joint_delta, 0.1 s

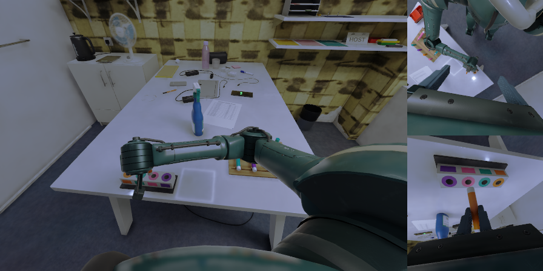R joints 59 21 -74 110 23 -100 88, 496 -49 143, 64 -9 -77, 22 97 7, 15. L joints 156 0 -99 58 -26 115 -112, 287 -31 613, 0 0 -100, 0 100 0, 110. Torso joints 379. Base. Head -30 41. Camera 103 -42 555, 66 -37 -65, -49 -87 0

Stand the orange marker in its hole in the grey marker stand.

R521410450424419509508485 L500501500503500498501500 B500500500
